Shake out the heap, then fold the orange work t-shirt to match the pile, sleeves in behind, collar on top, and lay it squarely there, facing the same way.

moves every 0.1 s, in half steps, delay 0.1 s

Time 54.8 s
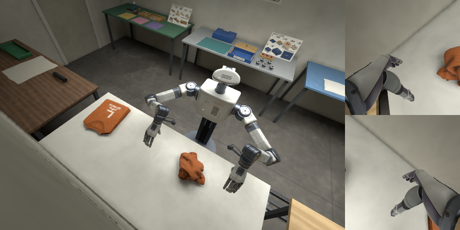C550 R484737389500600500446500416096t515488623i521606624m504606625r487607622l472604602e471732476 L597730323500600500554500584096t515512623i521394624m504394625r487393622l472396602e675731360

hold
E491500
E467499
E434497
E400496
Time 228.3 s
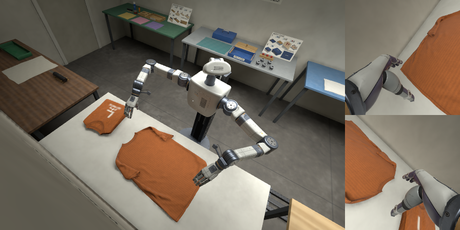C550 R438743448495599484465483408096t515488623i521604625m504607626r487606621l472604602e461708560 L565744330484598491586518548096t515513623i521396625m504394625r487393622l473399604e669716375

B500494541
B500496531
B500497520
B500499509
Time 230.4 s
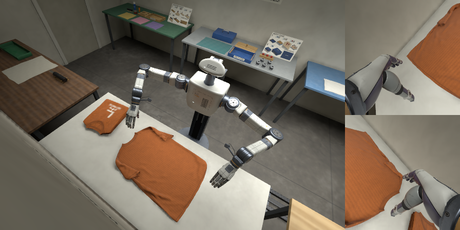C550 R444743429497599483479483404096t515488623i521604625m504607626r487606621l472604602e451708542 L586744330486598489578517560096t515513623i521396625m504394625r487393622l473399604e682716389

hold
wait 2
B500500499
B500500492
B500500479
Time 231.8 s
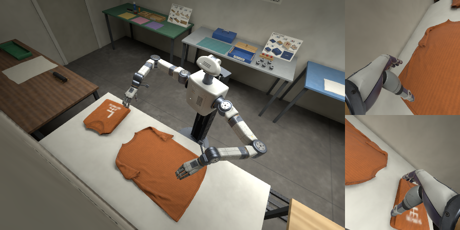C550 R430743480491599485448483416096t515488623i521604625m504607626r487606621l472604602e471708582 L531744340484599495594517530096t515513623i521396625m504394625r487393622l473399604e645716365

B500500434
B500500444
B500500454
B500500467
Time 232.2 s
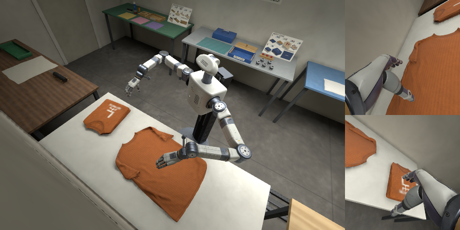C550 R429743510489599487433483427096t515488623i521604625m504607626r487606621l472604602e491708603 L502744353483599498598517512096t515513623i521396625m504394625r487393622l473399604e618716356

B500500481
hold
hold
hold
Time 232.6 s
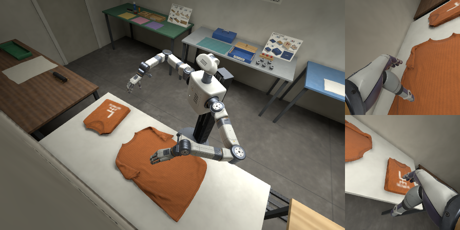C550 R430743517488599488430483431096t515488623i521604625m504607626r487606621l472604602e498708609 L496744357483598498598517507096t515513623i521396625m504394625r487393622l473399604e609716354

hold
hold
R514500473t500509502i500491501m500490500r501490500l500493504 L491500505500498500500
R526500446t500511502i500488501m500488500r501487500l500491504 L483500510501496498500
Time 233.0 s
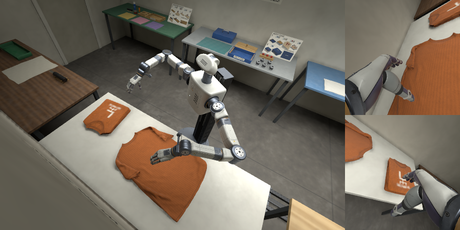C550 R430743517488599488430483431096t515488623i521603625m504606626r487606621l472604603e498708609 L496744357483598498598517508096t515513623i521396625m504394625r487393622l473399604e609716354

R538502423t500514501m500489500r500488500l501491504 L475502513501494498500
R538502416t500510500i500496498m500489500r500488500l501493503 L473502512501492498500
R543502412t500509500i500494499m500488500r500488500l500489503 L472502514501492498500
R546502409500498500500t500509500i500491500m500490500r500495500l500491502 L471502518501492498500
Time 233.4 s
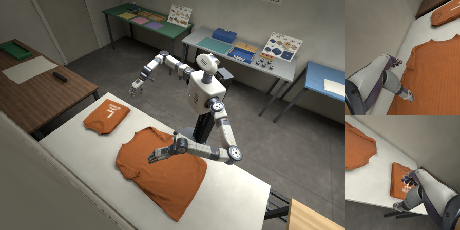C550 R438743503488599488430483431071t515504625i521590626m504590626r488588621l473592608e491708604 L491744359484599498598516512096t515513623i521396625m504394625r487393622l473399604e604717354

R549504401t500508500i500497500m500499500r500498500l500497500e440498437 L468506519501490498500
R551506398t500500499i500498500m500498500r500498500l500499500e438498427 L467508516501490498500
R550508395e437498418 L465508515502490496500
R552510394t501512499i500492499m500494499l500499500e438502408 L466510518502490496500
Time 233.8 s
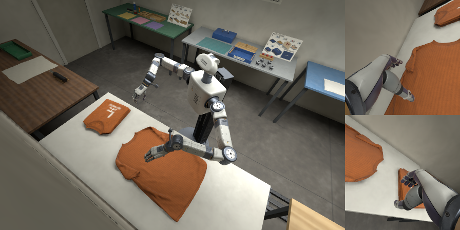C550 R447744484488599488430483430059t515510624i521584626m504584626r488583621l472585609e480708592 L485745363486599498597515518096t515513623i521396625m504394625r487393622l473399604e596719354

R552510394t500502500i500498500m500499500e441502400 L465510520502488496500
R552512396t500511499i500495499m500497499e448502394 L466514518499488497500
R551514398500498500500t500495500i500502500m500502500 L466514518499488497500
R550516400 L467518516501488498500
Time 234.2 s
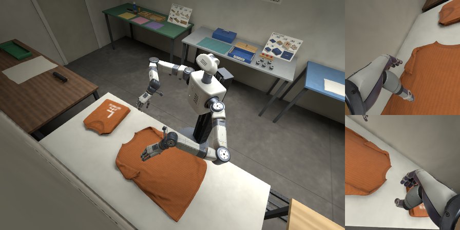C550 R458746464488599488431483430047t515518624i521579625m504580625r488582621l472585609e469708572 L478748366488599498596512526096t515513623i521396625m504394625r487393622l473399604e587722354

R549518401 L467518516502488496500
R548520405t500498500 L469522515502486496500
R545522411 L469522515502486496500
R544524414497498501500 L470524513502486496500
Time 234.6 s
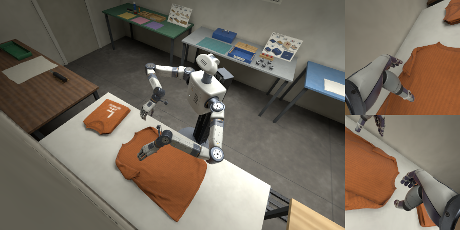C550 R467750445488599488431483429055t515512624i521582625m504582625r488582621l472585609e464710550 L472752369491600498593509534096t515513623i521396625m504394625r487393622l473399604e579724356

R540526422 L473526512501488498500
R539526425 L475528513499488497500
R534528432 L477530512500488496500
R531530437 L478532510502488496500
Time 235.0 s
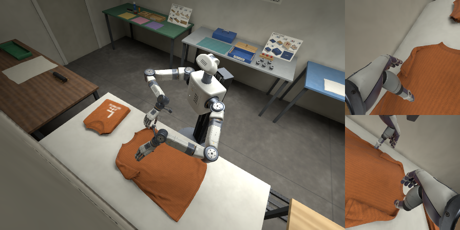C550 R476755429488598487432483429055t515512624i521582625m504582625r488582621l472585609e464713532 L467757372493600498590507542096t515513623i521396625m504394625r487393622l473399604e572727358

R528532445500498500500 L480534506502486496500
R527532448 L480534506502486496500
R524534456 L482534505502488496500
R521536461 L485536504501488498500
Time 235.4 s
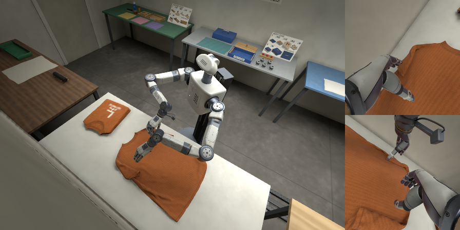C550 R481761419488599487432483428055t515512624i521582625m504582625r488582621l472585609e466716520 L463763373496600499586504550096t515513623i521396625m504394625r487393622l473399604e566730361

R516534468 L488536503501488498500e483508510
R513534475 L490536502501488498500
R509536480 L491534500502488496500
R506534485500498500500 L493534501502488496500
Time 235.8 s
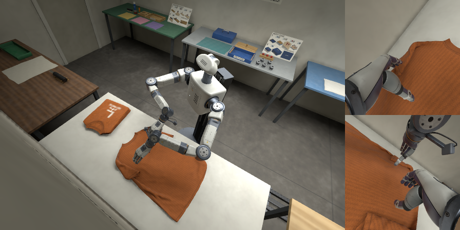C550 R484768413488599487432483428055t515512624i521582625m504582625r488582621l472585609e469720512 L461770373498600500582502557096t515513623i521396625m504394625r487393622l473399604e562732363

R504534491 L494534498499490497500
R504536495 L496536498501492498500
R503540497 L497540497501494498500
R501544498 L499544497
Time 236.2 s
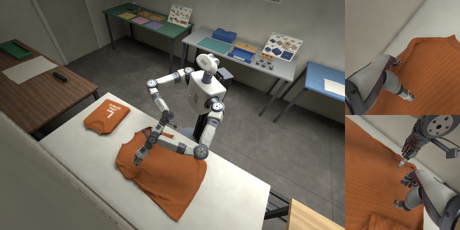C550 R485775411488599487433483428055t515512624i521582625m504582625r488582621l472585609e470724510 L460777373500600500578500563096t515513623i521396625m504394625r487393622l473399604e560735365

R500554500 L498550499
R499556502 L498552499
R501556503 L498550499
R501550503 L499544497
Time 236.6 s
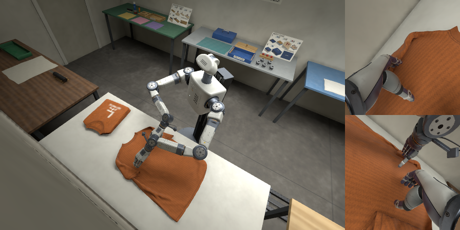C550 R485785411489599487433483428055t515512624i521582625m504582625r488582621l472585609e471729510 L459787373500600500578500563096t515513623i521396625m504394625r487393622l473399604e560738367

R500532500 L499528497
hold
hold
hold
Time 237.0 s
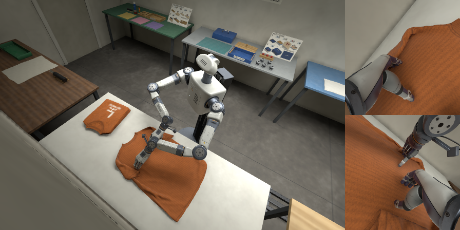C550 R485791411488599487433483428055t515512624i521582625m504582625r488582621l472585609e472732510 L459792372500600500578500563096t515513623i521396625m504394625r487393622l473399604e560741368

R506500507 L496498494
R511500516 L493500486
R516500522 L490498478
R517498525e497510516 L489498476
R521498527 L489498471e492488499
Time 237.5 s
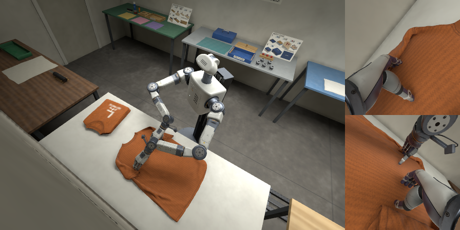C550 R487790414488598487433483428055t515512624i521582625m504582625r488582621l472585609e472733512 L458792370500600500578500563096t515513623i521396625m504394625r487393622l473399604e559741368

R522498529 L487500470
R523500532 L486500468
R525500533 L484500467
R525500533 L484500467
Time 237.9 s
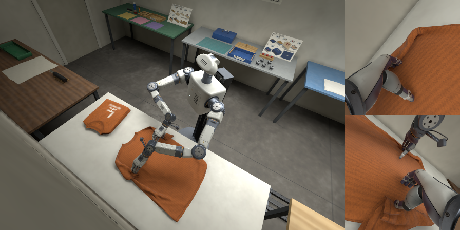C550 R491790419488598487433483428055t515512624i521582625m504582625r488582621l472585609e471734515 L456791364500600500578500563096t515513623i521396625m504394625r487393622l473399604e558739368

R523498532 L486500468
R522500529 L487500470
R521500527 L489498471
R518500523 L489500476
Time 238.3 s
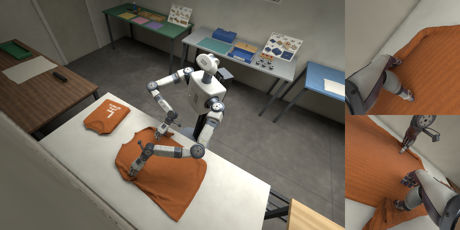C550 R496790426488598487433483428055t515512624i521582625m504582625r488582621l472585609e471735518 L453791358500600500578500563096t515513623i521396625m504394625r487393622l473399604e555738369

R514498519 L491500481
R509500510 L494500489
hold
hold
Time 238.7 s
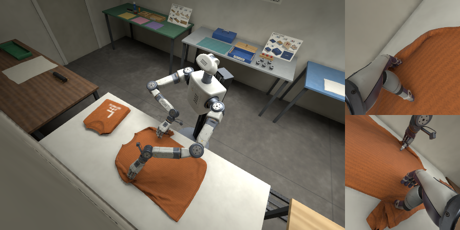C550 R499790429488598487433483428055t515512624i521582625m504582625r488582621l472585609e470735520 L451791354500600500578500563096t515513623i521396625m504394625r487393622l473399604e554738370

R500500500
Lm501499500
hold
hold
L499502497
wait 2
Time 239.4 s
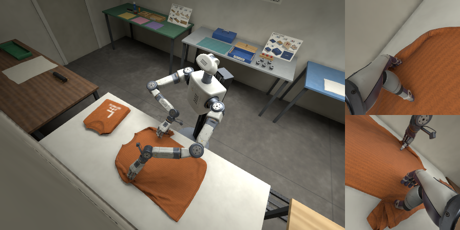C550 R499790429488599487433483428055t515512624i521582625m504582625r488582621l472585609e470735520 L451791354500600500578500563096t515513623i521396625m505394625r487393622l473399604e554738370

hold
Lm499499499
R500500504 L499502497
R503500512 L494502493m499499500
R504500521 L488500488
R503502528 L485500485
R504502532 L484502482
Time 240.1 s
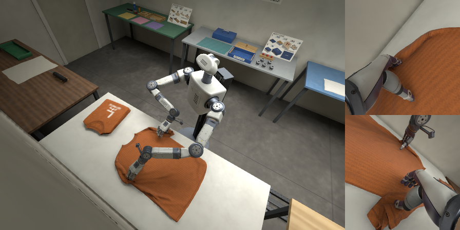C550 R499790432488598487433483428055t515512624i521582625m504582625r488582621l472585609e470735521 L450791353500600500578500563096t515513623i521396625m504394625r487393622l473399604e553738370

R505502535 L483502479
R506502537 L479502478m500499500
R505502539 L477502477
R505502539e493490527 L475502476
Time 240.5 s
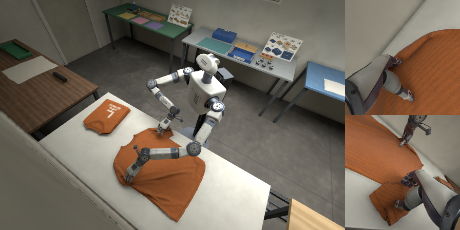C550 R500790438488598487433483428055t515512624i521582625m504582625r488582621l472585609e469735526 L447791349500600500578500563096t515513623i521396625m504394625r487393622l473399604e549737373

R505502539e489474519 L477502477
R505500539e486456512 L478504475m501499500
R506500537e485446504 L480504476
R505502535t499499500e486440496 L479504478
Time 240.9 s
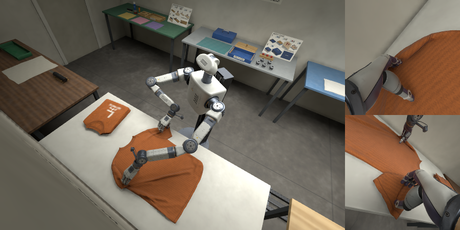C550 R501790446488598487433482428054t515513624i521582625m504582625r488582621l472585609e467731530 L442791344500600500578500563096t515513623i521396625m504394625r487393622l473399604e542735377

R505502533t499498500e486436492 L480504480
R504502530e491438485 L482504481
R502500525e495440482 L485504485
R501500518t500500501e499454482 L491504490m500498499r500500499
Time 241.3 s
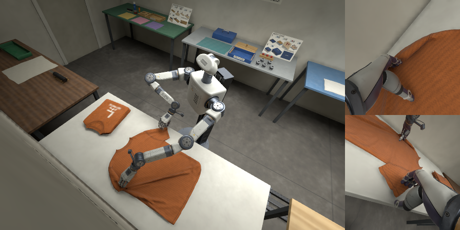C550 R502790453488598487433482428055t515511624i521582625m504582625r488582621l472585609e465719529 L439792340500600500578500563096t515513623i521396625m504394625r487393622l473399604e535732382

Re500476491
Rt500501500 L499504497
Lm499498500
R500502500
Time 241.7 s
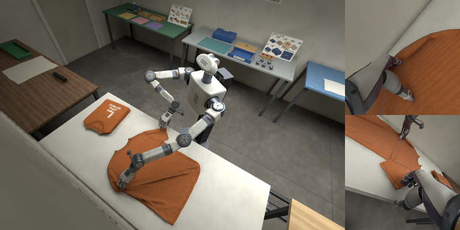C550 R502790455488598487433483428055t515512625i521582625m504582625r488582621l472585609e464714527 L438792339500600500578500563096t515513623i521396625m505393625r488393621l473399604e532731385

Lr500500501
Lm500499501
hold
R498496499t500495500i500505500m500504500r500505500l501502500 L502498501t500495502i500505501m500507501r500507500l500506503
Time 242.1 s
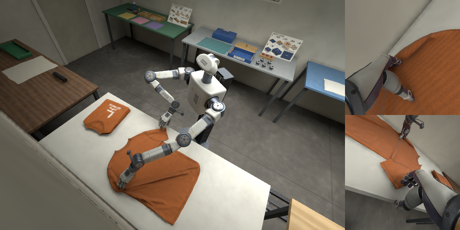C550 R502790455488598487433483428055t515512624i521582625m504582625r488582621l472585609e464714527 L437792339500600500578500563096t515513623i521396625m504393625r488393622l473399604e532731385

R497476503l501501500 L504478500t500488502i500512501m500512500r500512500l500511505
R494454504 L506456501t500489501m500511500r500511500l500511504
R491444507r500501500l500501500 L511442500t500488500i500507499m500511500r500512500l500505502
R490446509 L514444504500504500500t500491500i500506499m500510500r500505500l500502501
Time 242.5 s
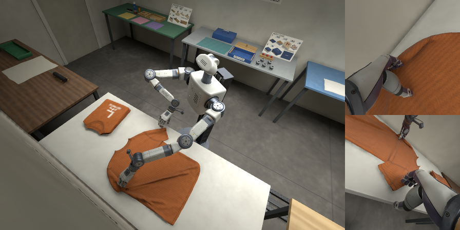C550 R501785456488599487433483428064t515508624i521586625m504586625r488587621l473586609e464710528 L438787339500600500578500563079t515501625i521408626m504405626r488405622l473411609e535730382

R487456510 L519456506498514499500t500486500i500505500m500505499r500505500l500499500
R487468510l499502500 L520468509498526499500t500497500i500501500m500503500r500503500l500501500
R486474512500502500500 L526476509498532499500t500492500i500504500m500503500r500503500
R486476512l500501500 L529478513498536499500t500503499i500501499m500502500e547498462
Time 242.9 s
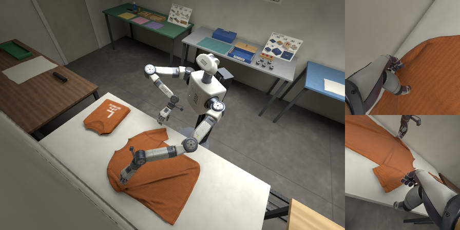C550 R499777458488598487433483428064t515507624i521586625m504586625r488587621l472589609e464703533 L442778340500600499584501554062t515490625i521413626m504412625r488412622l473411609e542729375

R486476513503502499500 L534476517498538499500t500503500e552496461
R483476514503502499500 L539476521500538500500
R483476514 L543478525500540500500t500502500
R485476515500504500500 L549480528500542500500
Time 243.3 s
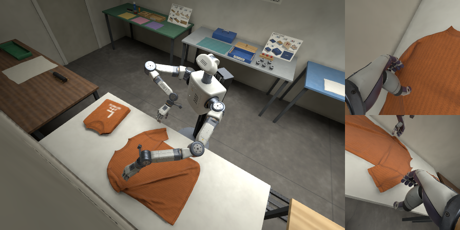C550 R496772460489599488432484429064t515507624i521586625m504586625r488587621l473589609e464699539 L449774344500600497595501531063t515492625i521414625m504414625r488413622l473411609e552729368

R485478515 L554482532497542501500
R484480517 L558482536497542501500
R483482519501502498500 L562484542498542499500
R483484519501504498500e506478531 L566484544498544499500
